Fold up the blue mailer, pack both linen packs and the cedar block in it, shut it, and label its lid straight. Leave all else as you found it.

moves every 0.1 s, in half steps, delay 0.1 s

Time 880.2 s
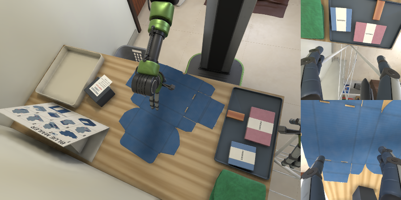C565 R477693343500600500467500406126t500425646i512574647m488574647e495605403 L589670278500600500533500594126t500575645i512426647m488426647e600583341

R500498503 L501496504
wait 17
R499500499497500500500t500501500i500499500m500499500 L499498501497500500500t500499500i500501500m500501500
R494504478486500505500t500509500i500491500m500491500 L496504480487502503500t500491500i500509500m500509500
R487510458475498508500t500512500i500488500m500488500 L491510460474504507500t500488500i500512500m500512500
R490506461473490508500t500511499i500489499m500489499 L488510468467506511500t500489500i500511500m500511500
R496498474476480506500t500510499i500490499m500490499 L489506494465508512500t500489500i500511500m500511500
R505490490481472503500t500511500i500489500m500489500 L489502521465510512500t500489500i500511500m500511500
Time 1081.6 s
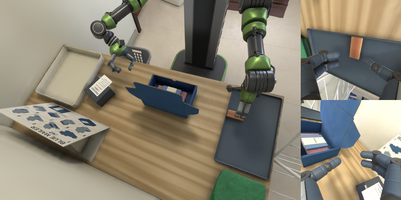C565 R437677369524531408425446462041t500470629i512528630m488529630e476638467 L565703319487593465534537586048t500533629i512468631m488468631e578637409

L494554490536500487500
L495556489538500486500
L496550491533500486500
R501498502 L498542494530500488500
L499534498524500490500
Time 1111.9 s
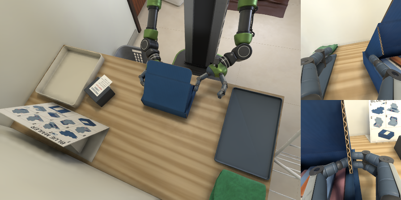C565 R460698354463517409407500538000t500495627i512509629m488509630e481638479 L531687338452500412417531546090t500555645i512447646m488447647e585635451

L489428479409556432500
L483426490409560432500
L478424498409562432500
L476424504407566433500
L473424509407570433500
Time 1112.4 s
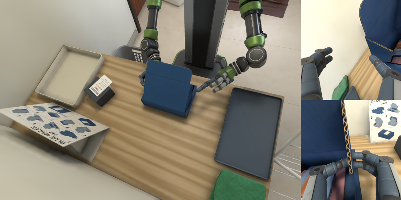C565 R460698354463517409407500538000t500495628i512509629m488509630e481638479 L527671336415484449467590527090t500555645i512447646m488447647e581637441

L472422510407572433500
L467422509409572432500
L461426510409574432500
Ri500490496m500487491 L452430509409576434500
L440442512409576434500
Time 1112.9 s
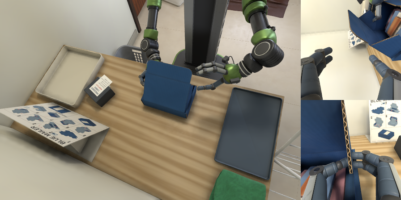C565 R460698354463517409407500538000t500495628i512509629m488509630e481638479 L521658338400508495509597477090t500555645i512447646m488447647e581638433

L429454512412578435500
L420470512412578435500
L416484511414578434500
L413496510414578434500
L411502511416578433500
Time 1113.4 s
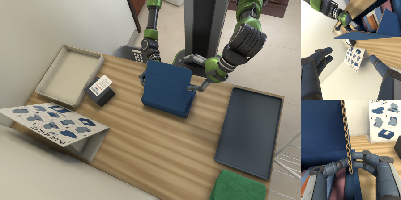C565 R460698354463517409407500538000t500495628i512509629m488509630e481638480 L507653341422557525517557420090t500555645i512447646m488447647e578638419

L410506514417578431500
L411508515417576431500
L411510515417576431500
L416510516420572434500
L438506513441554451500
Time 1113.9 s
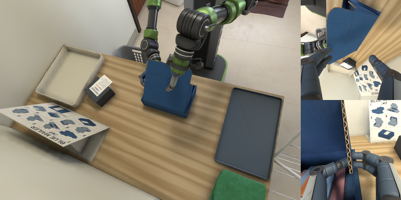C565 R460698354463517409407500538000t500495628i512509629m488509630e481638480 L491655343470595510481504402090t500555645i512447646m488447647e567636412

hold
hold
hold
hold
L501500502500500500500
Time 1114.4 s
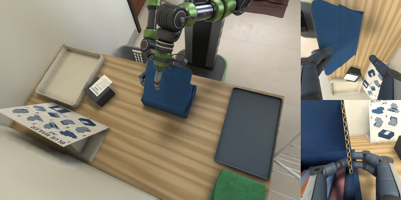C565 R460698354463517409407500538000t500495628i512509629m488509630e481638480 L485656344486599494463489408090t500555645i512447646m488447647e562635412

Ri500490497m500487490
L502500504t500495500i500505500m500504500
L508508520t500487496i500513495m500512497
L518516538t500487494i500513493m500512495
L522528547t500486487i500514486m500513489
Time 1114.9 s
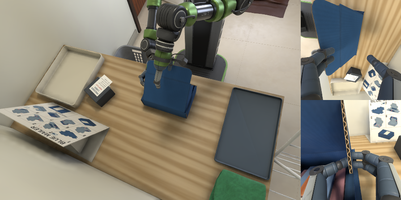C565 R460698354463517409407500538000t500495628i512509629m488509630e481638480 L486657346487599494463489408068t500543642i512459642m488457644e564636414

L521536545t500487488i500512489m500513487
L518544538t500488491i500511493m500511490
L513548531t500489496i500510497m500510495
L510554524t500499499i500498499m500499499
L506556515t500496498i500503499m500504498
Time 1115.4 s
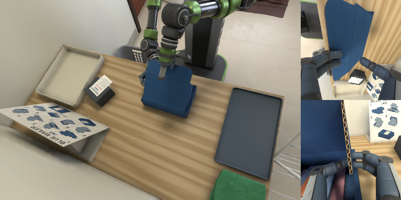C565 R460698354463517409407500538000t500495628i512509630m488509630e481638479 L489664353487599494463489408036t500527630i512474630m488473631e569637419

L503560507t500493496i500506498m500507497
L501560502t500488495i500511498m500510497
L498558496t500491496i500510498
L498554494t500494498i500507499m500506499
L498550490t500506504i500497504m500498502
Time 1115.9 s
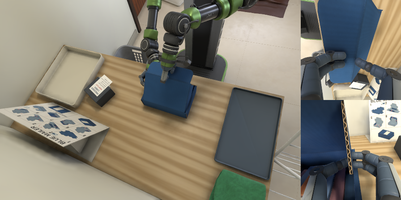C565 R460698354463517409407500538000t500495628i512509630m488509630e481638479 L489675354487599494463490408016t500516625i512482626m488482628e573638421

L497548488i500495505m500496503
L496546486496500502500t500508505m500495503
L495540489491500504500t500505503i500494506m500495503
L497532488485500506500i500494506m500498501
L498524490480500508500t500501501m500501500
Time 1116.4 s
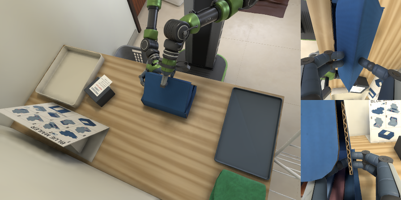C565 R460698354463517409407499538000t500495628i512509630m488509630e481638479 L488680352486599491463486408031t500525629i512477630m488477631e573638421

L499516492474502511500t500496499i500504499m500504499
L500512494470500512500t500495498i500506497m500504499
L500510494470500512500
L500508496474500511500t500497499
L499506498482502508500
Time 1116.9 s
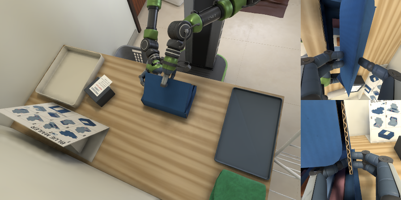C565 R460698354463517409407500538000t500495628i512509630m488509629e481638479 L487682350479594474465468412028t500523628i512477630m488479630e578638425

L499504498
Rt500512493m500486489 Lm500501501
Li500502499
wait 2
R502504504t500506496i500495498m500493495
R502500504t500500499i500499500m500499500 Lt500498500
R502498504t500498500i500501500m500501500
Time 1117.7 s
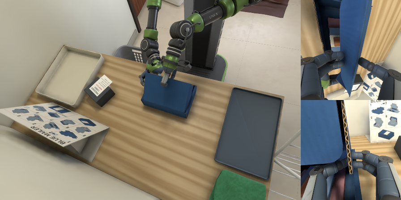C565 R460698354463517409407500537000t500494628i512509630m488509630e481638480 L487682350476592469465462414027t500523628i512478629m488479631e581638427

R503496507t500498500i500503500m500503500
R511496526t500497500i500504500m500504499
R520498548t500490500i500508500m500509500
R528500566t500487501i500510500m500513500
R529500575i500507500m500510500
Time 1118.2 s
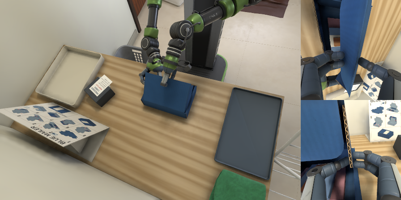C565 R462697357463518409407500537008t500489629i512514630m488514630e482637483 L487682350476592469465462414027t500523629i512478629m488479631e581638427

R518498575m500503500
R501496571
R475492560498500501500t500499500
R453488548 L502506499497498499500
R431484531 L505516507486498504500
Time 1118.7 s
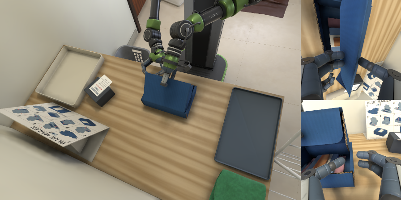C565 R464697371463518409407500537026t500478630i512520630m488522630e485635494 L487682350476592469465462415027t500523629i512478629m488479631e581638427

R423480517 L509528516473498509500
R438486508 L511538521465500515500
L512544523459500517500
R486496502 L512546523459502517500m500501500
L509546522459502515500
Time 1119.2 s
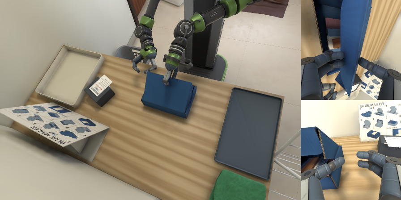C565 R452694375463517409407500537026t500478630i512521630m488522630e493634492 L488686352471584454469447421027t500523629i512479629m488479631e586638429

L508546520459502517500
L507542517461502516500
L503530512472502512500
L500518506483502507500
hold
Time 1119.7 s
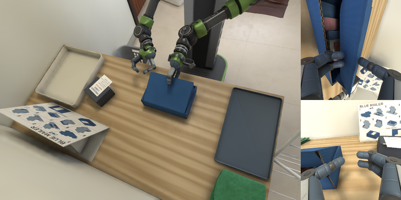C565 R451694375463517409407500537026t500478630i512521630m488522630e493634492 L490694355463567435475426438028t500524629i512479629m488479631e590638430

hold
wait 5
R497500499
hold
hold
hold
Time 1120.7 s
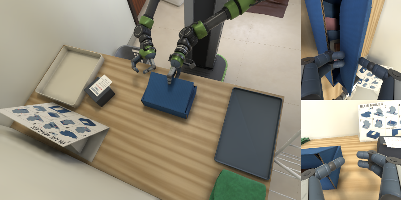C565 R451694375463517409407500537026t500478630i512521630m488522630e493634492 L490694356462564433475424440028t500524629i512479628m488479631e590638430

L504504509515492494500t500498499
L508508520533486486500t500499500i500501500m500501500
L510512524555488475500t500501500i500499500m500499500
R501500502 L510512524569496469500t500501500i500497500m500498500
L507512521578502468500t500502499i500496500m500497499
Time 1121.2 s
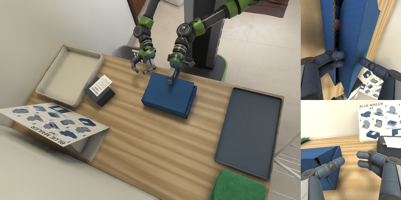C565 R451694375463517409407500537026t500478630i512521630m488522630e493635491 L491696358472578444474438426032t500527630i512479629m488477632e589638430

L503512518578506469500t500502499i500495500m500497499
L502514516574508474500t500506500i500493501m500492499
L501514513566508477500t500506501i500493502
L500514511560508477500t500505501m500495500
L501514508554506479500t500504501
